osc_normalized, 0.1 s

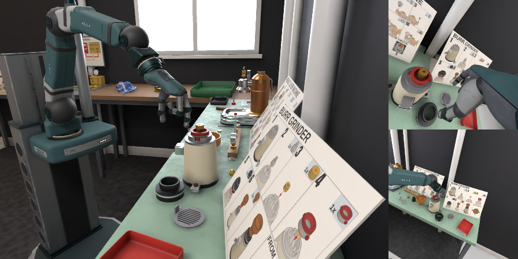R 649 35 1017, 0 0 -100, 100 4 0, 46, tips 15 5 124, 15 88 125, 6 43 74. Base. Camera 1123 -459 1225, -60 73 -33, 78 63 -2

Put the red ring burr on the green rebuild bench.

[0.023, 0.144, -0.009, -0.002, 0.000, 0.058, 0.05, 0.000, 0.000, 0.000, 0.000, 0.000, 0.000, 0.000, 0.000, 0.000, 0.000, 0.000, 0.000]
